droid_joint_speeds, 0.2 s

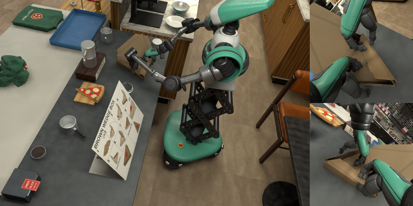R joints 51 34 -72 117 17 -89 76, 452 -47 935, 7 -1 -100, 99 -7 8, 16, tips 15 32 123, 21 62 124, 4 64 124, -12 63 122, -27 65 109. L joints 54 10 -44 63 63 -83 -59, 534 20 904, 2 15 -99, 3 99 15, 70, tips 15 -4 124, 21 -89 125, 5 -89 126, -12 -90 122, -28 -92 108. Torso joints 329. Base. Camera 299 1255 2096, 3 -64 -77, -98 -17 10

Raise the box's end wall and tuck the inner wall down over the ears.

[0.03, -0.05, 0.16, -0.18, 0.45, 0.02, -0.21, 0.68, 0.000, -0.012, 0.000, -0.004, 0.015, 0.002, 0.000, 0.010, 0.003, 0.000, 0.010, 0.000, 0.000, 0.012, 0.000, 0.00, -0.02, 0.00, -0.06, 0.00, 0.03, -0.04, 0.27, 0.000, 0.000, 0.000, 0.000, 0.000, 0.000, 0.000, 0.000, 0.000, 0.000, 0.000, 0.000, 0.000, 0.000, 0.000, 0.000, 0.000, 0.000, 0.00]
